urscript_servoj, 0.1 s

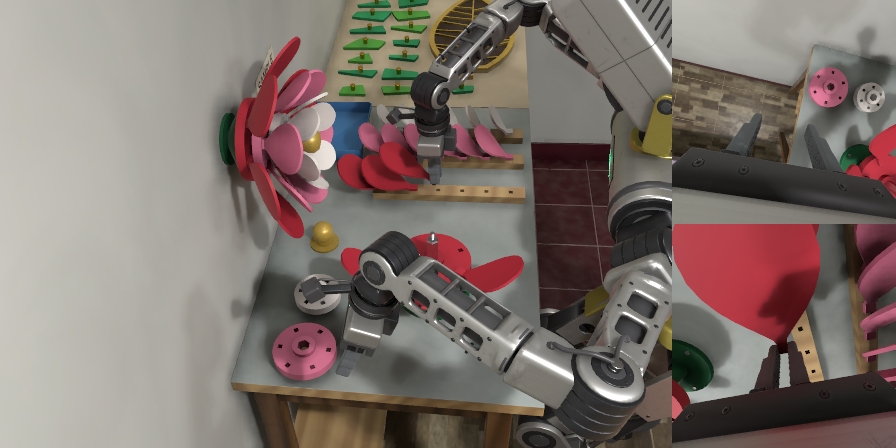R joints 114 34 -118 101 109 -74 58, 436 -146 87, -4 0 -100, 2 -100 0, 13. L joints 138 74 -123 101 -86 84 32, 459 412 213, 34 4 -94, 13 -99 0, 60. Torso joints 308. Base. Camera 209 1012 1086, 27 -67 -69, -95 -28 -10
servoj([1.9815, 0.5991, -2.0627, 1.7684, 1.9058, -1.2927, 1.0052]) # right
rq_move(226) # right
servoj([2.4101, 1.2850, -2.1486, 1.7572, -1.4974, 1.4668, 0.5503]) # left
rq_move(116) # left
set_torso([0.308])
set_base([0.000, 0.000, 0.0000])

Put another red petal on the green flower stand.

servoj([2.0120, 0.4215, -2.0199, 1.6861, 1.9846, -1.2989, 1.2045]) # right
rq_move(233) # right
set_base([0.000, 0.000, -0.0002])
